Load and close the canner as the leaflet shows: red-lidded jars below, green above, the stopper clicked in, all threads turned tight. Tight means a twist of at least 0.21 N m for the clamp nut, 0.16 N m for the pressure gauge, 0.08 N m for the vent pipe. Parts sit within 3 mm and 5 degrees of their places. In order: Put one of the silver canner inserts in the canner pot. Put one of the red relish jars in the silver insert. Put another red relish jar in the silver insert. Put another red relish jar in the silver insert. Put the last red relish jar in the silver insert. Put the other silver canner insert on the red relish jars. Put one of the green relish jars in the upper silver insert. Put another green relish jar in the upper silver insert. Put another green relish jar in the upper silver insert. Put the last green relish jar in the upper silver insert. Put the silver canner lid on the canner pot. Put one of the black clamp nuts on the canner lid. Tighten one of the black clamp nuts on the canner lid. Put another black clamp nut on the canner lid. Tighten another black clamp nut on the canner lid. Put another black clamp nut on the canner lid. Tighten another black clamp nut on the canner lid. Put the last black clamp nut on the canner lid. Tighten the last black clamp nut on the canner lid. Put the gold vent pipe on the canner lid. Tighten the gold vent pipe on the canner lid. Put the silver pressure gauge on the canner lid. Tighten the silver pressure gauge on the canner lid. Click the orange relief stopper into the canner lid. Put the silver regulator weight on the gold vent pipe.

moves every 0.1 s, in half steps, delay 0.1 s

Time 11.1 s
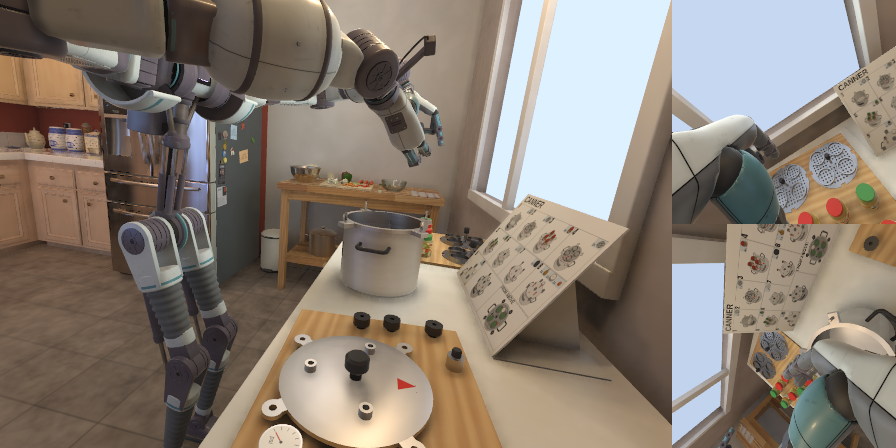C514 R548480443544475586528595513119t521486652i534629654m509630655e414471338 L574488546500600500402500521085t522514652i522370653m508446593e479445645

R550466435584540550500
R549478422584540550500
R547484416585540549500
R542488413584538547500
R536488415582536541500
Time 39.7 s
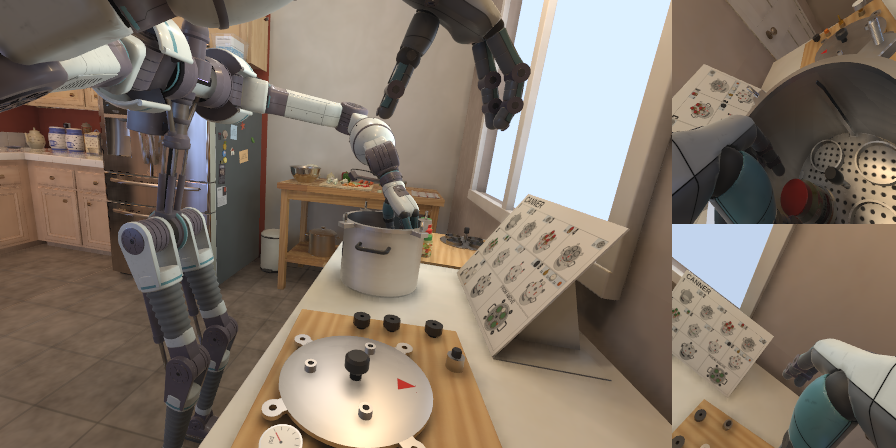C514 R534485362500600500600500491119t521486652i534629654m509630655e410483339 L550557465515599507457500590037t521482653i522403655m509446587e514468594

L499402498t500499500e499442508
L498400501m500500503e498442510
L504400507e494442515
L519416531498498504500e487454534
L533444561496498508500e477472553
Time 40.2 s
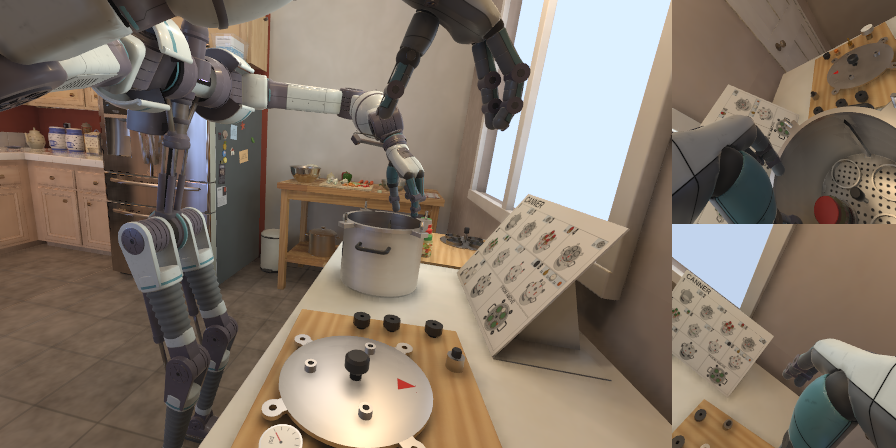C514 R534485362500600500600500491119t521486652i534629654m509630655e410483339 L550531466515599507457500590036t521481653i522403655m509446593e512453599

L545474582493498511500e470492567
L552494593493498511500e467504570
L551516595495496512500e467518564
L552522593495496512500e469522557
L549528589495498509500e471524550
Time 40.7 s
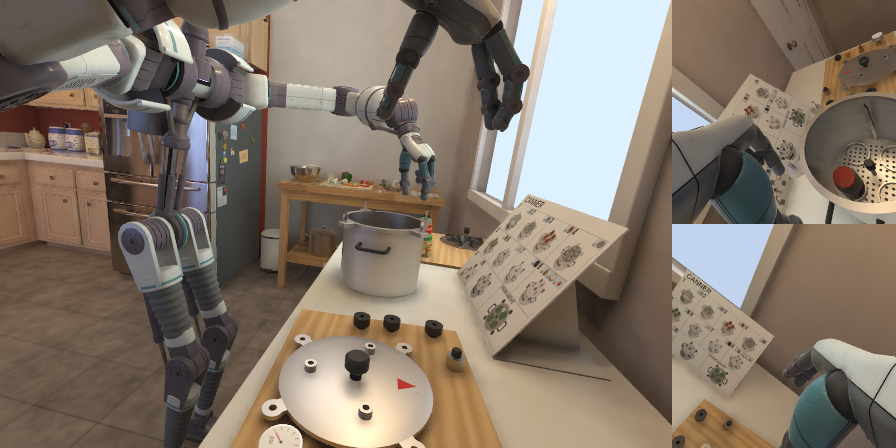C514 R534485363500600500600500491119t521486652i534629654m509630655e410482339 L563528489505600502454501589036t521481653i522403655m509446593e504455617

L548540588495498509500e474530543
L546542586495498509500e476532536
L546542586495496509500e479532531
L545546588496496511500e482534525
L546546586495498509500e484534518
